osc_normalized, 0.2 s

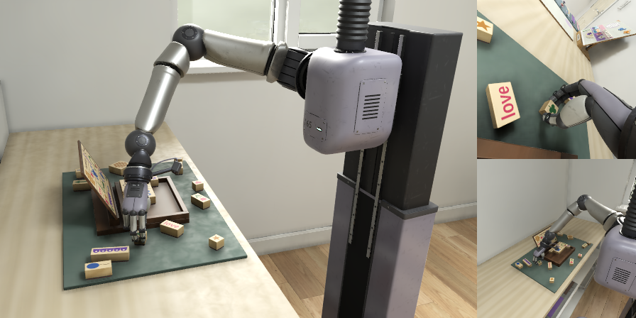R 500 -93 34, 0 0 -100, 43 90 0, 22, tips 13 22 105, 20 56 106, 5 56 105, -8 34 54. Base. Camera 702 812 580, -41 -84 -37, -90 43 3

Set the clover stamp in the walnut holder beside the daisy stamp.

[0.000, 0.000, 0.000, 0.000, 0.000, 0.000, 0.84, 0.000, 0.007, 0.000, -0.001, -0.013, 0.000, 0.000, -0.006, 0.003, 0.000, 0.000, 0.000, 0.000, 0.000, 0.000]
